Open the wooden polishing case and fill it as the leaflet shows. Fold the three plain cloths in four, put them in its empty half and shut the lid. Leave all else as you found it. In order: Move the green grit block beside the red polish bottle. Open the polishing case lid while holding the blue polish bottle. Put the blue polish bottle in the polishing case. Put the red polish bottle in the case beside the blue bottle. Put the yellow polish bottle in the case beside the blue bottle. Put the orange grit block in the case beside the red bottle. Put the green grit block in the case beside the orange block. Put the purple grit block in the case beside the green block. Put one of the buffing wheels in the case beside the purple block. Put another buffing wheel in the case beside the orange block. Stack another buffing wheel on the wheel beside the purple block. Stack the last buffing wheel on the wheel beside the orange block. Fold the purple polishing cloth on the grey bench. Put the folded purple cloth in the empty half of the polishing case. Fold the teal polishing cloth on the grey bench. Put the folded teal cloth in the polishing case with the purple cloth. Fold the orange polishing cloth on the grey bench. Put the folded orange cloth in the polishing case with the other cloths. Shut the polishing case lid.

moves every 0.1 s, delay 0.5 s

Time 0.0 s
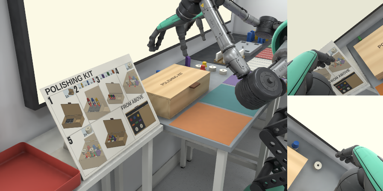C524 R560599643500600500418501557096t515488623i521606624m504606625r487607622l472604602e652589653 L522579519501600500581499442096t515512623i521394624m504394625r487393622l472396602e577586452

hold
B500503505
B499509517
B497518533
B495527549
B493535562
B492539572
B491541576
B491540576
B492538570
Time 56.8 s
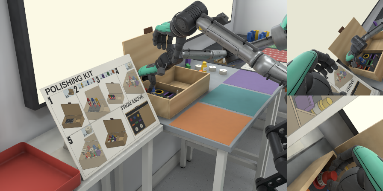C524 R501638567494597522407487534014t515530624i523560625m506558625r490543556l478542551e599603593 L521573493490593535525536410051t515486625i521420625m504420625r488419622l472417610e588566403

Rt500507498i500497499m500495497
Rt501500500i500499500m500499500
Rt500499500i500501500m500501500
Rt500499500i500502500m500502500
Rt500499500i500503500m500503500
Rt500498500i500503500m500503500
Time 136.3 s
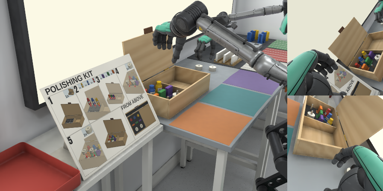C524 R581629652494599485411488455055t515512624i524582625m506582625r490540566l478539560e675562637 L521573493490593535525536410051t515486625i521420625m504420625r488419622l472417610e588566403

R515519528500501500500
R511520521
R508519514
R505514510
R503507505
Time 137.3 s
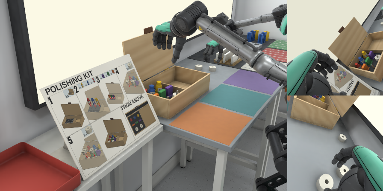C524 R597643681492598482409486461055t515512624i524582625m506582625r490540566l478539560e666572639 L521573493490593535525536410051t515486625i521420625m504420625r488419622l472417610e588566403

R500502500
R500505500
R500510500
R499512500
R499513500
R500512500m500499500
R500510500
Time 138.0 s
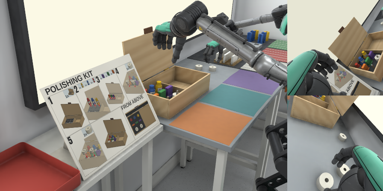C524 R597645681492598482409486461055t515512624i524582625m506582625r490540566l478539560e665573639 L521573493490593535525536410051t515486625i521420625m504420625r488419622l472417610e588566403

R500508500
R500507500
R500505500
R500503500
hold
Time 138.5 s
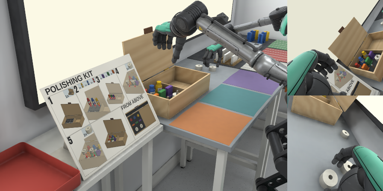C524 R596651681492598482409486461055t515512624i524582625m506582625r490540566l478539560e663576639 L521573493490593535525536410051t515486625i521420625m504420625r488419622l472417610e588566403

hold
Rt500503500i500497500m500498500
Rt500505500i500495500m500496500
Rm500496500
Rt500505500i500495500m500496500
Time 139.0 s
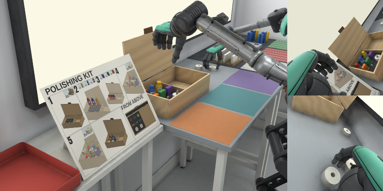C524 R596653681492598482409486461055t515512624i524582625m506582625r490540566l478539560e662577638 L521573493490593535525536410051t515486625i521420625m504420625r488419622l472417610e588566403

Rt500504500i500496500m500496500
Rt500504500i500496500m500496500
Rt500504500i500496500m500496500
Rt500504500i500496500m500496500
Rt500504500i500496500m500496500
Rt500499500i500501500m500496500
Rm500496501
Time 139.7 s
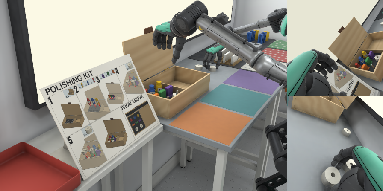C524 R596653681492598482409486461042t515518624i524574625m506575625r490540566l478539560e662577638 L521573493490593535525536410051t515486625i521420625m504420625r488419622l472417610e588566403

Rt500502500i500499500m500501500
Rt501508499i500497500m500500499l501500499
Rt501510499i500496500m500499499r500500497l501500497
Rt501507499
Rt500507498i499495499m500497499r500500497
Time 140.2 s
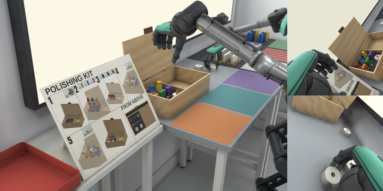C524 R596653681492598482409486461037t515519625i524573625m506570625r490540566l478539560e662577638 L521573493490593535525536410051t515486625i521420625m504420625r488419622l472417610e588566403

Rt500507499m500496499r500500497l501500497
hold
Rt501509498i499495499m500496499r500500497
Rr500501497l500501498
R500496500t501510498
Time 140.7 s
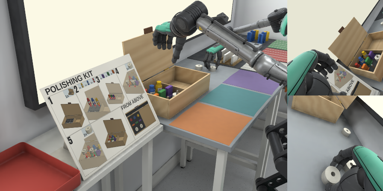C524 R596653681492598482409486461034t515522624i524572626m506571625r490540563l479539557e662577638 L521573493490593535525536410051t515486625i521420625m504420625r488419622l472417610e588566403

R500491499i500494499r500501498l500501498
R500483499r500501498l500501498
R500476498m500496499
R497472493t501510498l500501499
R493473482t501511498r500501499l500501499
R488476471
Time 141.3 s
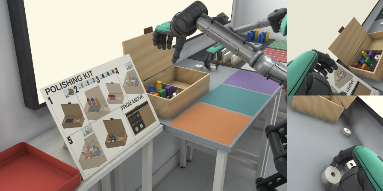C524 R596652681492598482409486461034t515522624i523572625m506570625r490540559l479540553e662576639 L521573493490593535525536410051t515486625i521420625m504420625r488419622l472417610e588566403

R485478461500499500500i499494499r499501499
R482479456m500495499r499501499e520486496
R481480453499498500500e517488495
R481480453t501512498r500501499
R482481453500498500500
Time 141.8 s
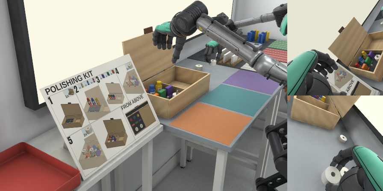C524 R594639675493598482409486461033t515522624i524572625m506570625r490542557l478541551e670568638 L521573493490593535525536410051t515486625i521420625m504420625r488419622l472417610e588566403

R482480454r500501500
R481480454
R479483454499499500500
R475489453
R472494452500498501500
